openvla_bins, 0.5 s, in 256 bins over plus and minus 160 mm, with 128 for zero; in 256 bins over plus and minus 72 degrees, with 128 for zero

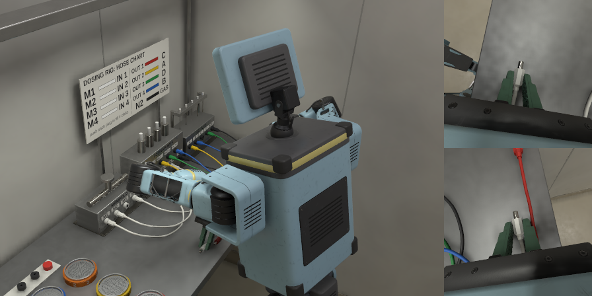R 201 108 2165, 20 52 83, 88 27 -39, 19. L -63 351 1747, -28 96 6, -88 -28 39, 16. Base. Camera 1218, 4 -86 -51

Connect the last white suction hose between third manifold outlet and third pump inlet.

127 114 116 128 128 128 0 131 111 122 128 128 128 0 128 128 128
